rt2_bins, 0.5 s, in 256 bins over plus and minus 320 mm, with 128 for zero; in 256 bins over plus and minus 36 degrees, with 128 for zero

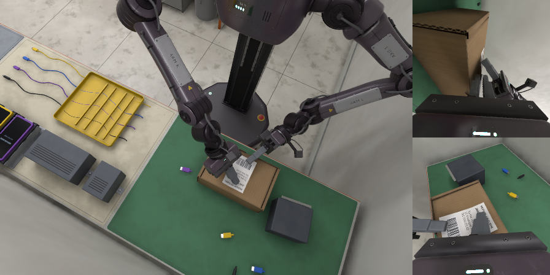R 556 181 96, 23 67 -70, 94 -33 0, 0. L 471 198 96, 90 -41 -16, 17 0 98, 7. Base. Camera 779 145 910, -35 -13 -93, -46 89 5

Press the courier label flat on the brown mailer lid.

0 128 128 128 128 128 128 255 126 128 128 128 128 128 236 128 128 128
